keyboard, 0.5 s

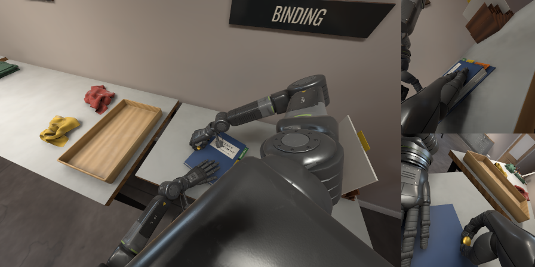R -7 637 381, 0 100 0, -100 0 0, 13, tips 16 34 124, 24 60 125, 6 64 125, -10 43 55, -22 42 50. L 22 710 232, 32 92 23, -75 40 -54, 31, tips 56 -104 74, 27 -144 96, 4 -155 100, -18 -146 96, -40 -123 85. Base. Head -41 53. Camera 1456, 0 80 60, 100 0 0

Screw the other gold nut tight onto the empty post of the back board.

R> x13 L> f12 x1 index 0 -1 -2 ring 1 1 1
